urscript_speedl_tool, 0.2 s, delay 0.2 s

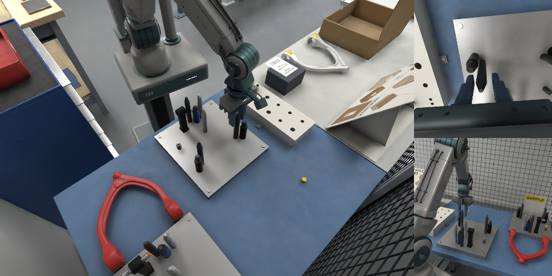R 71 585 489, 1 100 1, -76 1 -65, 31. Camera 711, -4 81 58, 100 4 0

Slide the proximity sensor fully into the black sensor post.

speedl(in_tool([-0.005, -0.010, -0.120, 0.00, -0.01, -0.02]), a=5)
rq_move(184)
